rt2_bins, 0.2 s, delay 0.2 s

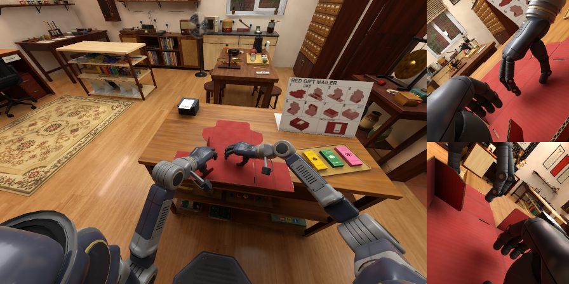R 536 -22 846, 12 35 -93, 28 89 37, 48, tips 15 17 121, 21 80 125, 4 80 125, -12 80 122, -27 82 109. L 466 78 893, 33 -15 -93, -85 38 -37, 50, tips 14 -15 124, 21 -80 125, 4 -80 125, -12 -80 122, -27 -82 109. Base. Camera 112 12 1393, 70 10 -71, 14 -99 0

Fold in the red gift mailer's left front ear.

0 128 128 128 128 128 128 91 128 128 128 128 128 128 128 128 128 128 128 128 128 128 128 121 124 124 128 128 128 127 128 129 128 128 128 128 128 128 128 128 128 128 128 128 128 128 128 128
